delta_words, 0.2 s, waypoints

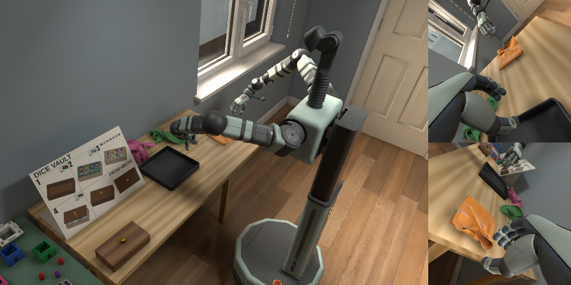R 220 1100 1679, -15 98 -12, -81 -19 -55, 31, tips 13 17 104, 18 61 105, 3 61 105, -10 61 102. L -37 1060 1315, 3 100 7, -35 8 -93, 39, tips 13 -14 104, 20 -65 105, 5 -66 105, -8 -34 55. Base. Camera 1194, 5 62 79, 100 -8 0

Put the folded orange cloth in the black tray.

R right 0 tipaway 0 close 1t500500500i500500500m500501500r500500500 L right 18 down 4 away 31 cw 3 open 2t500501500i500500500m500500500r500500500
